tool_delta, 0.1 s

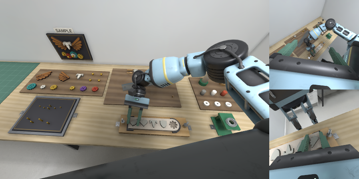R -7 485 198, -19 55 -81, -97 0 23, 35. L -117 5 206, 66 64 41, 53 0 -85, 110. Base. Head -11 51. Camera 534, 0 78 63, 100 0 0

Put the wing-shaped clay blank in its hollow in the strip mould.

R508500495500500500500 L500500500 B500500500
